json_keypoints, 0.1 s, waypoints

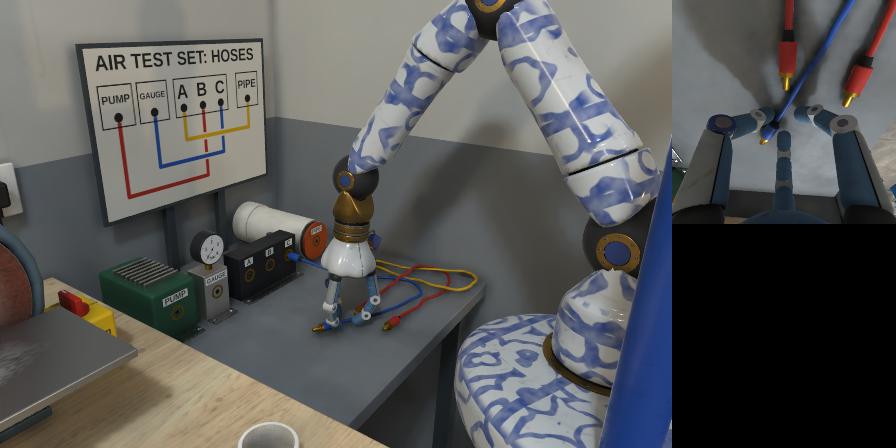R 427 179 22, 0 7 -100, -100 3 0, 28, tips 0 -22 147, 19 11 147, -19 11 147. Base. Camera -265 607 506, 80 -48 -36, -51 -86 1
{"arm": {"points": [426.7, 170.8, 141.4, 450.9, 178.5, 21.7, 403.2, 180.2, 21.7], "thumb": [0.0, -21.7, 146.8], "index": [19.2, 10.9, 146.6], "middle": [-19.0, 10.9, 146.8]}, "base": [0.0, 0.0, 0.000]}

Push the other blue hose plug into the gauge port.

{"arm": {"points": [426.1, 170.1, 131.2, 445.6, 177.9, 11.5, 407.6, 179.2, 11.4], "thumb": [0.0, -16.4, 146.9], "index": [15.5, 9.1, 146.6], "middle": [-14.5, 8.1, 146.8]}, "base": [-0.4, -0.2, 0.000]}
